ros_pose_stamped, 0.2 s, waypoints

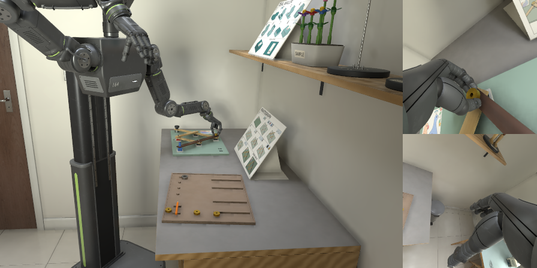R 454 -306 581, 0 0 -100, 100 0 0, 81, tips 13 -10 103, 18 89 104, 3 90 105, -11 90 102, -24 88 86. L 218 689 60, 0 0 -100, -60 -80 0, 15, tips 13 -25 104, 19 -52 105, 5 -54 105, -8 -36 47, -18 -35 43. Base. Camera 1067 -1019 657, -46 83 -30, 87 50 3
right_pose: {position: {x: 0.4535, y: -0.3059, z: 0.5813}, orientation: {x: -0.707, y: -0.707, z: 0.001, w: 0.001}}
right_gripper: {position: 0.0806}
right_thumb: {thumb_x: 0.0126, thumb_y: -0.0104, thumb_z: 0.1033}
right_index: {index_x: 0.0177, index_y: 0.0890, index_z: 0.1043}
right_middle: {middle_x: 0.0033, middle_y: 0.0896, middle_z: 0.1053}
right_ring: {ring_x: -0.0105, ring_y: 0.0899, ring_z: 0.1022}
right_little: {little_x: -0.0237, little_y: 0.0878, little_z: 0.0858}
left_pose: {position: {x: 0.2182, y: 0.6894, z: 0.0603}, orientation: {x: 0.948, y: -0.319, z: 0.000, w: 0.001}}
left_gripper: {position: 0.0153}
left_thumb: {thumb_x: 0.0127, thumb_y: -0.0249, thumb_z: 0.1042}
left_index: {index_x: 0.0193, index_y: -0.0517, index_z: 0.1050}
left_middle: {middle_x: 0.0046, middle_y: -0.0538, middle_z: 0.1050}
left_ring: {ring_x: -0.0082, ring_y: -0.0360, ring_z: 0.0473}
left_little: {little_x: -0.0184, little_y: -0.0349, little_z: 0.0427}
base: {forward: 0.0000, left: 0.0000, turn_left: 0.000}

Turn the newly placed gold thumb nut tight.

right_pose: {position: {x: 0.4533, y: -0.3054, z: 0.5815}, orientation: {x: -0.707, y: -0.707, z: 0.001, w: 0.001}}
left_pose: {position: {x: 0.2173, y: 0.6894, z: 0.0599}, orientation: {x: 0.923, y: -0.386, z: 0.000, w: 0.001}}
left_gripper: {position: 0.0006}
left_thumb: {thumb_x: 0.0138, thumb_y: -0.0488, thumb_z: 0.0947}
left_index: {index_x: 0.0175, index_y: -0.0396, index_z: 0.1003}
left_middle: {middle_x: 0.0045, middle_y: -0.0411, middle_z: 0.0997}
left_ring: {ring_x: -0.0083, ring_y: -0.0353, ring_z: 0.0472}
left_little: {little_x: -0.0181, little_y: -0.0349, little_z: 0.0426}
